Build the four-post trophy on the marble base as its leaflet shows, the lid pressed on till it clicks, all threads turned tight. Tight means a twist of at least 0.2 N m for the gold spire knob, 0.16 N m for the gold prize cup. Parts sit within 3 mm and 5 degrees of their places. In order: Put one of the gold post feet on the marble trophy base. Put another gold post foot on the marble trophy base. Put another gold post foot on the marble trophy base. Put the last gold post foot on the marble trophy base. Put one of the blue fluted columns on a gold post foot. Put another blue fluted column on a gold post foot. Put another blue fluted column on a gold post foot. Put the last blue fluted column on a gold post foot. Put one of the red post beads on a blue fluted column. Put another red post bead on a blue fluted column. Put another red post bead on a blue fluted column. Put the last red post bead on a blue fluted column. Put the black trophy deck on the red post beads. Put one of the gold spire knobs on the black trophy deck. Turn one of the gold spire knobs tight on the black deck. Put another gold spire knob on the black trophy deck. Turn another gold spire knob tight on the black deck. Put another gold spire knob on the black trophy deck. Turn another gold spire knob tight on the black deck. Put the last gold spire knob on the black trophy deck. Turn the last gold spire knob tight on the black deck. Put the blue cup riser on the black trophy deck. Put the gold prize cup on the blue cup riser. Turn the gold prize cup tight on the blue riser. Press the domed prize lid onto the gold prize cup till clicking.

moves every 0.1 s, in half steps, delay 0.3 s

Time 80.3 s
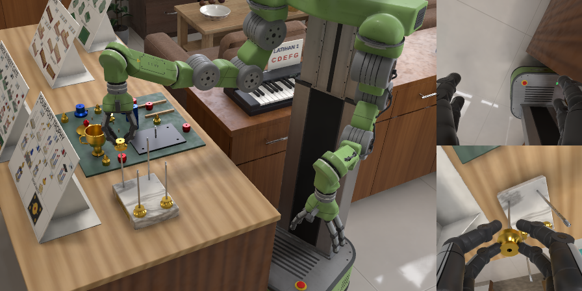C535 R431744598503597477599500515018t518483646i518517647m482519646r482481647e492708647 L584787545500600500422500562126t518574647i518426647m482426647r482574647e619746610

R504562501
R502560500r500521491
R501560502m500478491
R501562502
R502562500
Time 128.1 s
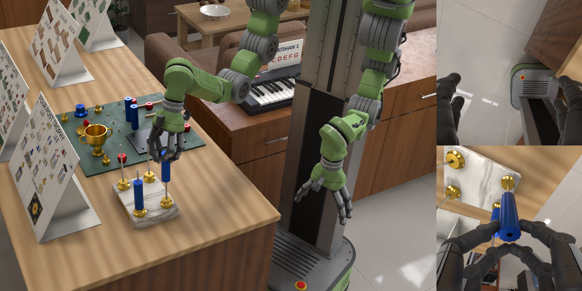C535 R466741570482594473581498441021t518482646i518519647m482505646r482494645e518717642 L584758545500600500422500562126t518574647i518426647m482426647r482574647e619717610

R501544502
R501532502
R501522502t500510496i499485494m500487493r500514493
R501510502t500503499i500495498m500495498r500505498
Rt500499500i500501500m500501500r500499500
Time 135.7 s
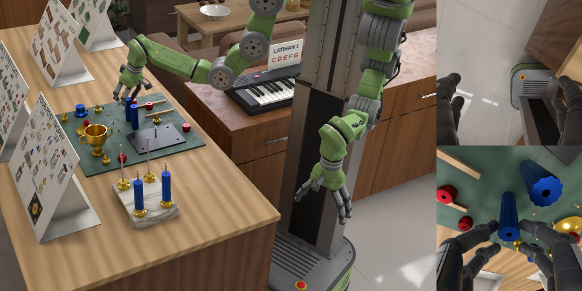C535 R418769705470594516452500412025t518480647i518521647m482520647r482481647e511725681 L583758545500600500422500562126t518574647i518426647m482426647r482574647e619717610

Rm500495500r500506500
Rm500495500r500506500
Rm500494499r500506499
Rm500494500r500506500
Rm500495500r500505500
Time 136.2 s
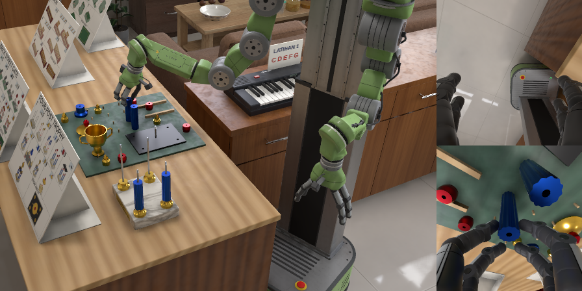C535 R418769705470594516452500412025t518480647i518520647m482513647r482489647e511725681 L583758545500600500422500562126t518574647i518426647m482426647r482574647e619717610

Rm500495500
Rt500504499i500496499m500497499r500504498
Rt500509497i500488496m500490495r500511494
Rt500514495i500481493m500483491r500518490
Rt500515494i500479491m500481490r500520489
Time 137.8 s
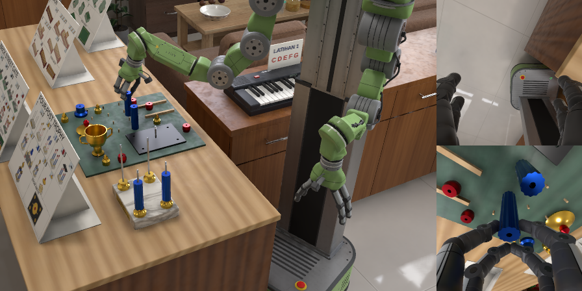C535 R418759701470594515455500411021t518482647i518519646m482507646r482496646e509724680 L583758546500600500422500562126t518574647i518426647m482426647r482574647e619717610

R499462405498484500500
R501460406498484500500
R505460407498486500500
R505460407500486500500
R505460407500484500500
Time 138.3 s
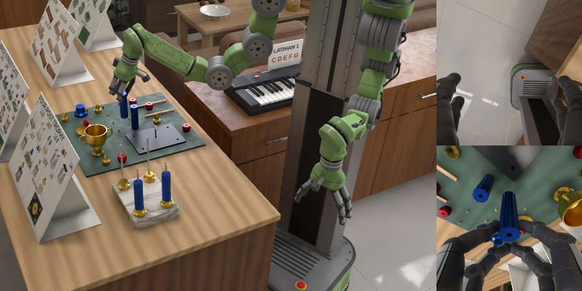C535 R417748675469594511468500405021t518482647i518519646m482507646r482496646e507721673 L583758545500600500422500562126t518574647i518426647m482426647r482574647e619717610

R507458407498484500500
R509456408498484500500
R509456408498484500500
R511458408500484500500
R513458409500484500500
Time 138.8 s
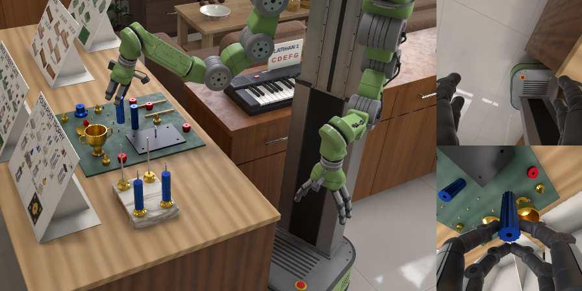C535 R418737649467594506482500402021t518482647i518519646m482507646r482496646e503716664 L583758545500600500422500562126t518574647i518426647m482426647r482574647e619717610

R515456409498484500500
R517456409498484500500
R517456409500484502500
R519456410500484502500
R521458408500484502500
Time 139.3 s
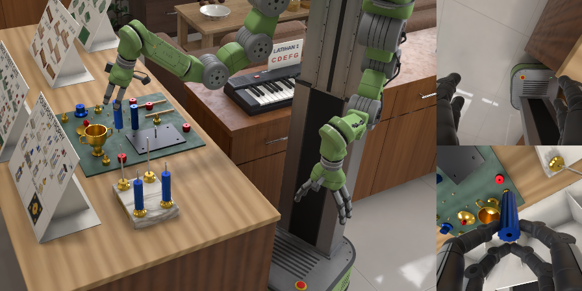C535 R422726623467594501497500400021t518482647i518519646m482507646r482496646e500709652 L584758545500600500422500562126t518574647i518426647m482426647r482574647e619717610

R521462410500486502500
R522468413498486501500
R517490434498488501500
R512510458500492500500
R506512481500496500500
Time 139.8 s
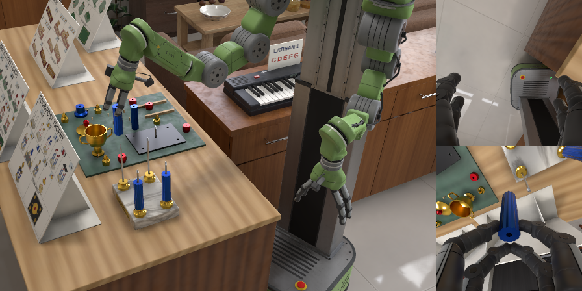C535 R426715598465594497511501401021t518482647i518519646m482507646r482496646e498700639 L584758545500600500422500562126t518574647i518426647m482426647r482574647e619717610

hold
hold
hold
hold
hold
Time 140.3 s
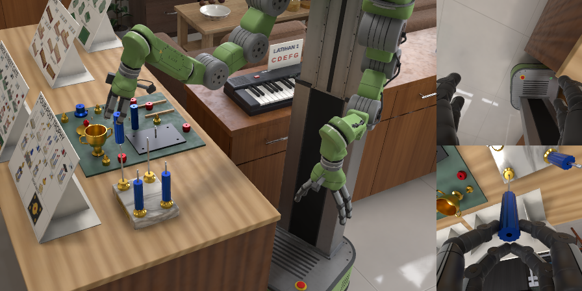C535 R428717592465594496515501401021t518482647i518519646m482507646r482496646e499701637 L584758545500600500422500562126t518574647i518426647m482426647r482574647e619717611

R502500500
R501504502
R501508502
R501510502
R501508502
R502508500
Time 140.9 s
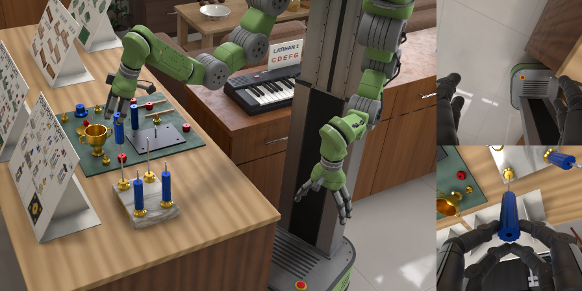C535 R428718592466594496515501401021t518482647i518519646m482507646r482496646e499701637 L584758545500600500422500562126t518574647i518426647m482426647r482574647e619717611

R502510500
R502508500
R501506502
hold
hold
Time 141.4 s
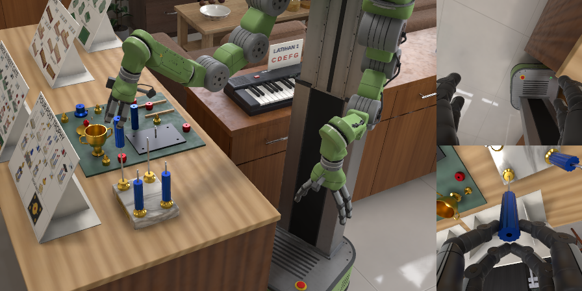C535 R428721592465594496515501401021t518482647i518519646m482507646r482496646e499703637 L584758545500600500422500562126t518574647i518426647m482426647r482574647e619717611

hold
R504522501
R502546500
R501558502
R501560502500500500500
R501562502
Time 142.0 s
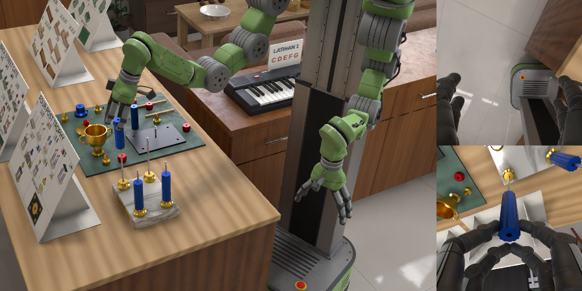C535 R428726592466594496515501401021t518482647i518519646m482507646r482496646e500706638 L584758545500600500422500562126t518574647i518426647m482426647r482574647e619717611

R501562502
R503564503
R503562503
R502554500
R502544500
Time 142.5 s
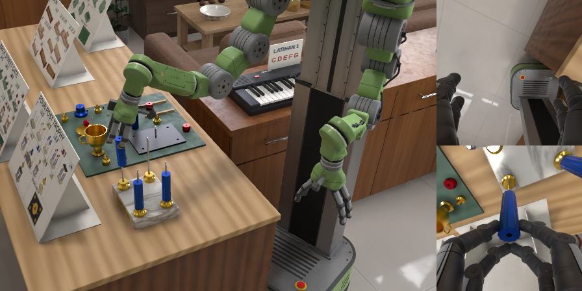C535 R428743592466594496515501401021t518482647i518519646m482507646r482496646e504713641 L584758545500600500422500562126t518574647i518426647m482426647r482574647e619717611

R502532500
R501520502t500511496i500484494m500486493r500514493
R501508502t500504499i500495499m500495498r500505498
Rt500499500i500501500m500501500r500499500
R502498500t500499500i500501500m500501500r500499500
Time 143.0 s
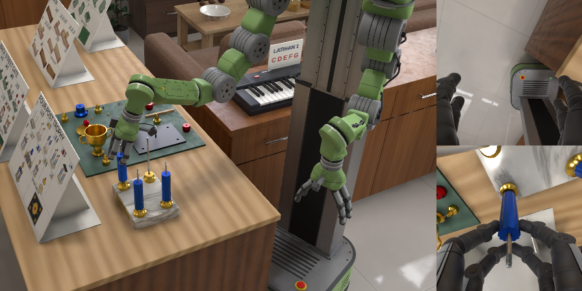C535 R428756592466594496515501401021t518482647i518519646m482507646r482496646e506717643 L584758545500600500422500562126t518574647i518426647m482426647r482574647e619717611

Rt500498500i500502500m500502500r500498500
Rt500498500i500502500m500502500r500498500
Rt500495500i500505500m500507500r500493500
Rt500490500i500510500m500517500r500482500
Rt500489500i500511500m500519500r500478500
Rt500494499i500507500
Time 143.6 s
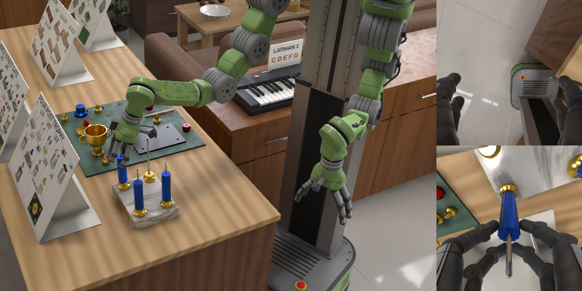C535 R428757592466594496515501401027t518479647i518522647m482510646r482493647e506717643 L584758545500600500422500562126t518574647i518426647m482426647r482574647e619717610

Rt500499500i500502500
Rt500502500i500498500
Ri500498500
hold
hold
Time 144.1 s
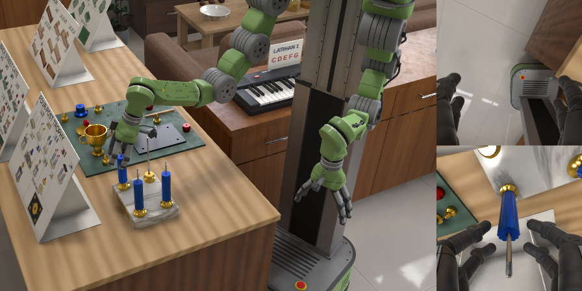C535 R428757592466594496515501401046t518469647i518531647m482529647r482471647e506717643 L584758545500600500422500562126t518574647i518426647m482426647r482574647e619717611

hold
R501470502
R501438502
R502416509500502498500
R499410522t500501500i500499500r500501500
R494430554499504498500t500505499i500493499m500494499r500506499
R491464584499508496500t500502500i500498500m500498500r500502500
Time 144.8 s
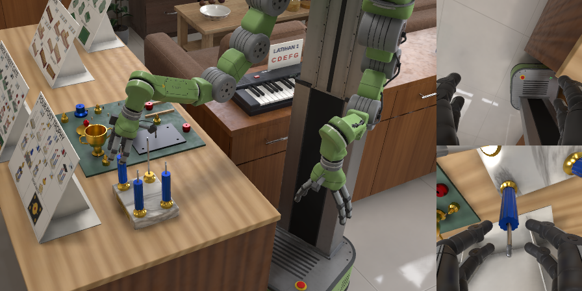C535 R428748592466594496515501401044t518470647i518530647m482530647r482470647e504714642 L584758545500600500422500562126t518574647i518426647m482426647r482574647e619717611

R489500600501508494500m500499500
R488522604501508496500
R490530604501508496500t500499500
R492528603501508496500
R495526601501508496500
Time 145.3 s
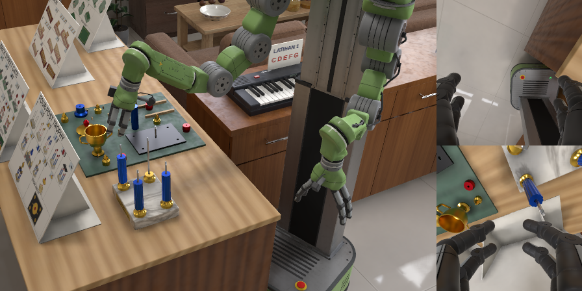C535 R425737611468595497510500400039t518473647i518527647m482527646r482473646e504715651 L584758545500600500422500562126t518574647i518426647m482426647r482574647e619717610

R496526604501508496500
R496524604501508496500
R499522602501508496500
R503522603501508496500
R505524604501508496500
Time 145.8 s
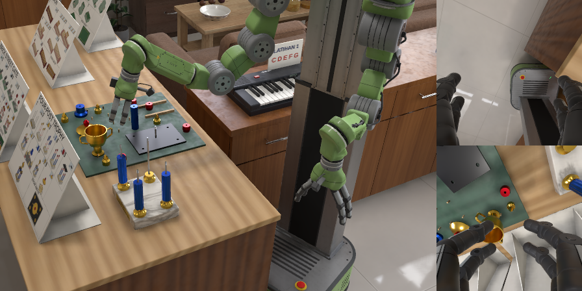C535 R423745640471596498502499400040t518472647i518528647m482528646r482473647e507720664 L584758545500600500422500562126t518574647i518426647m482426647r482574647e619717610

R505524602501508496500
R505524602503508497500
R507522602503510497500
R506520598501510496500
R506516579
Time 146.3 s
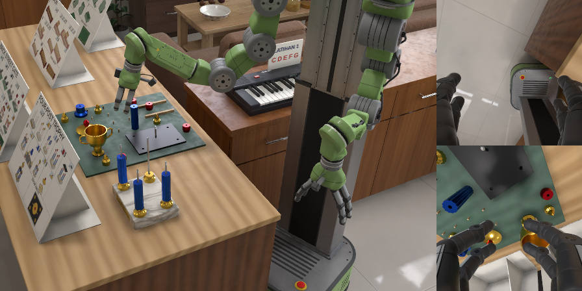C535 R423752668475597500495499400040t518472647i518528647m482528646r482473647e510722673 L584758545500600500422500562126t518574647i518426647m482426647r482574647e619717610

R505512557502504499500
R505506530
hold
R504498501
hold
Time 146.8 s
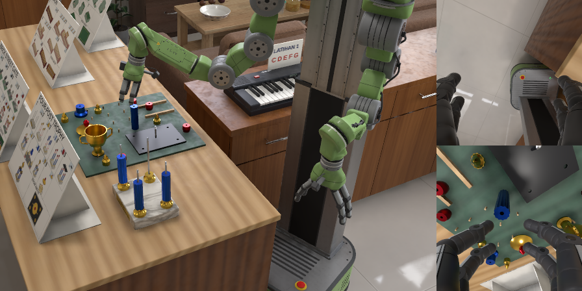C535 R424757689478597502489500401040t518472647i518528647m482528646r482473647e510723679 L583758546500600500422500562126t518574647i518426647m482426647r482574647e619717610

R502502500
R501518502
R501536502t500502500i500498500m500499500r500501500
R501542502t500504499i500494499m500495499r500506499
R502540500t500502500i500499500m500499500r500501500
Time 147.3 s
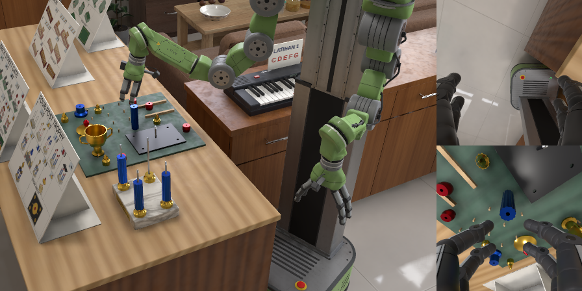C535 R425758690478597503489500401040t518472647i518528647m482528646r482473647e511723679 L584758545500600500422500562126t518574647i518426647m482426647r482574647e619717610

R504532501
R504522501i500502500
R504510501
R502502500
hold
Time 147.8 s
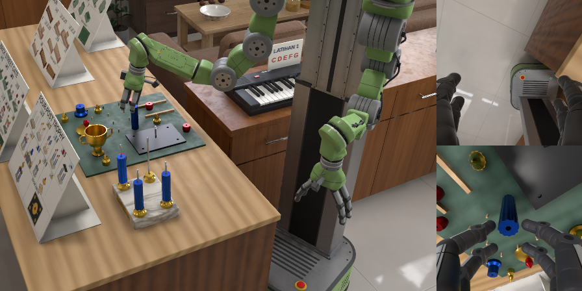C535 R425769690478598503489500401035t518474647i518526647m482526646r482474646e513726679 L583758545500600500422500562126t518574647i518426647m482426647r482574647e619717610

Rt500503500i500497500m500498500r500502500
Rt500505500i500495500m500496500r500505500
Rt500505500
Rt500505500i500495500m500496500r500505500
Rt500505500i500495500m500496500r500505500
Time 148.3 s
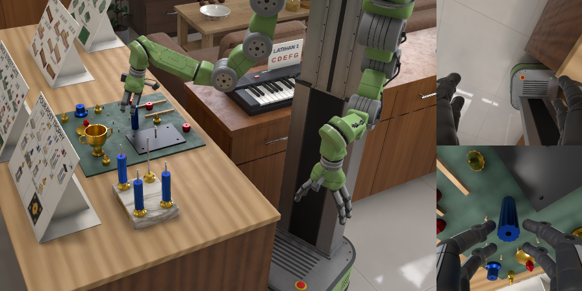C535 R424770690478597503489500401031t518477647i518524646m482525646r482476646e513726679 L583758545500600500422500562126t518574647i518426647m482426647r482574647e619717610

Rt500505500m500496500r500505500
Rt500500499i500501500m500496500r500505500
Rt500499499m500496500r500505500
Rm500496500r500505500
Rm500496500r500505500
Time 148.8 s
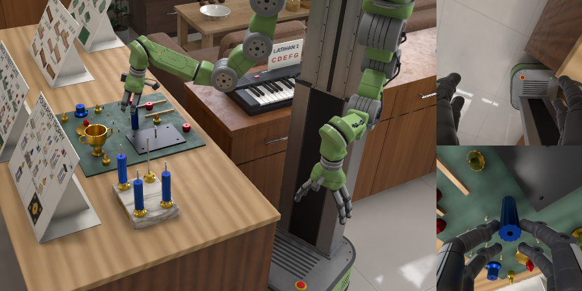C535 R425770690478597503489500401024t518481647i518521647m482519646r482483646e513726679 L584758545500600500422500562126t518574647i518426647m482426647r482574647e619717610

Ri500499500m500496500r500505500
Rm500496500r500505500
Rm500496500r500505500
Rm500496500r500505500
Rm500496500r500505500
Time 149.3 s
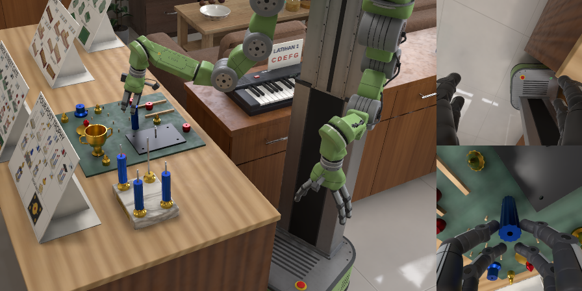C535 R424770690478597503489500401026t518480646i518522647m482513646r482490647e513726679 L583758545500600500422500562126t518574647i518426647m482426647r482574647e619717610

Rm500496500
Rm500496500
Rm500495500
Rt500502499i500495498m500496498r500505497
Rt500508498i500487496m500489495r500513494
Rt500513495i500480492m500482490r500520489
Rt500514495i500480493m500481490r500521489
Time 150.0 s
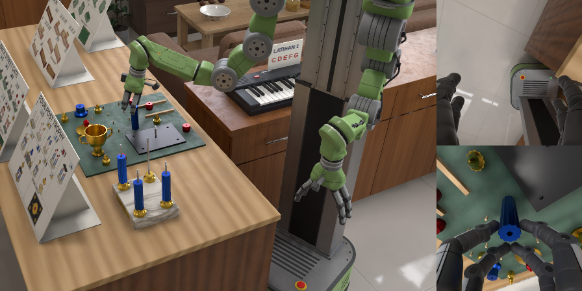C535 R424770690478597503489500401026t518480646i518521647m482508647r482494647e513726679 L583758545500600500422500562126t518574647i518426647m482426647r482574647e619717610

hold
hold
hold
hold
R502476500
